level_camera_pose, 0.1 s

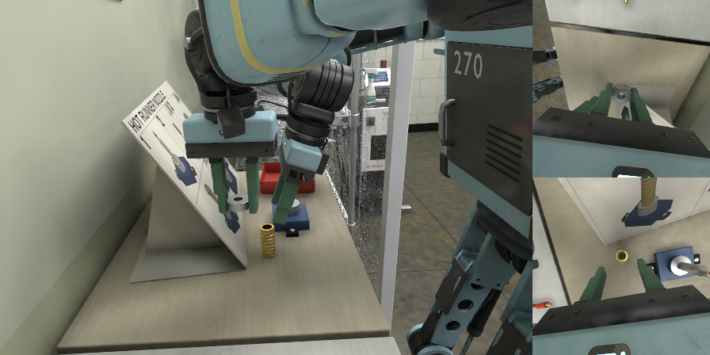R 5 280 553, -35 94 -1, -1 1 100, 56. L -52 223 458, 0 100 0, -99 0 11, 30. Base. Camera 375, -2 38 92, 100 6 0
R501570388465594499499501600056 L487556365500600500401500511030 B500500500

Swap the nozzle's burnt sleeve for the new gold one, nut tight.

R501571388 L487556365500600500401500511000
